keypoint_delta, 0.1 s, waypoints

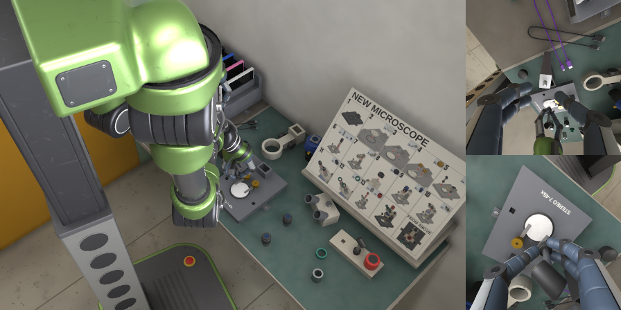R 12 1181 871, 2 100 4, -99 1 17, 11, tips 0 -13 144, 12 14 146, -12 15 146. L -66 1071 1070, 1 96 -26, 98 4 20, 34, tips 0 26 146, 12 -25 147, -12 -26 147. Base. Camera 1991, 0 78 63, 100 0 0

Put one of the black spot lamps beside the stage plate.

R469529534482501495504499493t500515494i500486495m500487495 L500500500504500501496500500t500500500i500500500m500500500 B501500499
